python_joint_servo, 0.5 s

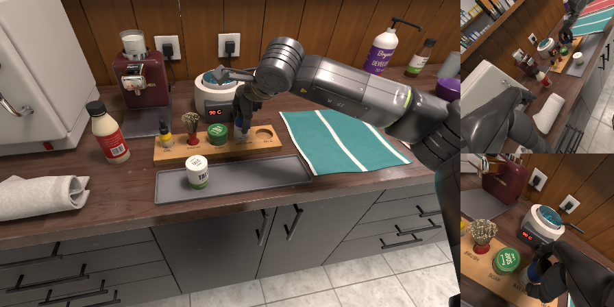R joints 95 40 -79 97 -117 76 -121, 585 -148 981, 0 8 -100, 100 1 0, 42, tips 15 17 125, 24 73 125, 6 75 125, -10 42 56, -22 42 51. L joints 127 82 -75 115 109 -93 12, 353 337 1153, 0 0 -100, -88 47 0, 96, tips 15 12 123, 21 -106 124, 4 -106 125, -13 -107 122, -28 -104 102. Torso joints 238. Base. Head -11 39. Camera 121 -16 1330, 70 -15 -70, -20 -98 2
right.servo_j([1.662, 0.697, -1.384, 1.688, -2.049, 1.334, -2.116])
right.gripper.move(0.042)
right.move_thumb(0.015, 0.017, 0.125)
right.move_index(0.024, 0.073, 0.125)
right.move_middle(0.006, 0.075, 0.125)
right.move_ring(-0.010, 0.042, 0.056)
right.move_little(-0.022, 0.042, 0.051)
left.servo_j([2.213, 1.431, -1.308, 2.007, 1.902, -1.619, 0.216])
left.gripper.move(0.096)
left.move_thumb(0.015, 0.012, 0.123)
left.move_index(0.021, -0.106, 0.124)
left.move_middle(0.004, -0.106, 0.125)
left.move_ring(-0.013, -0.107, 0.122)
left.move_little(-0.028, -0.104, 0.102)
torso.move(0.238)
base.move(0.000, 0.000, 0.000)
head.move(-0.200, 0.681)

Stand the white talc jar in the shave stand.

right.gripper.move(0.068)
right.move_thumb(0.015, 0.005, 0.125)
right.move_index(0.024, 0.088, 0.125)
right.move_middle(0.006, 0.088, 0.125)
right.move_ring(-0.010, 0.040, 0.063)
right.move_little(-0.021, 0.039, 0.059)
